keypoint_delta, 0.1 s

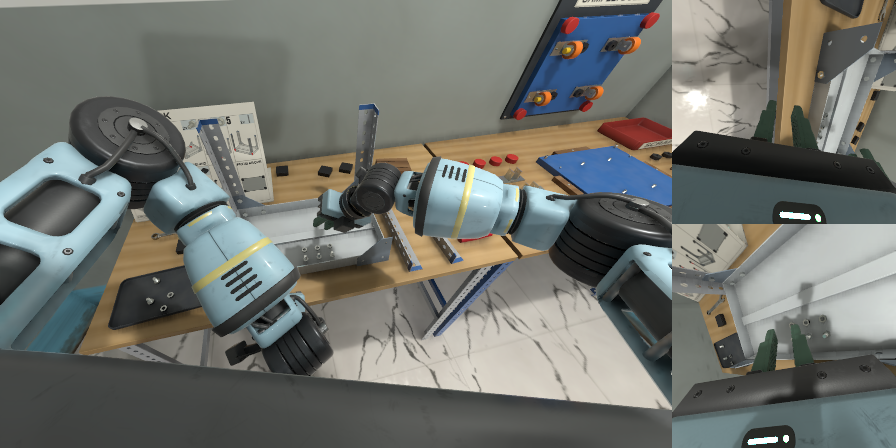R -33 459 405, -54 79 29, 84 52 13, 21. L -106 517 200, -27 80 53, -5 -56 83, 22. Base. Head 5 49. Camera 575, 0 75 66, 100 0 0

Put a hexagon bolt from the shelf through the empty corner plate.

R504517478512493537514489539 L470485521543513499533509497 B500500500 E500500
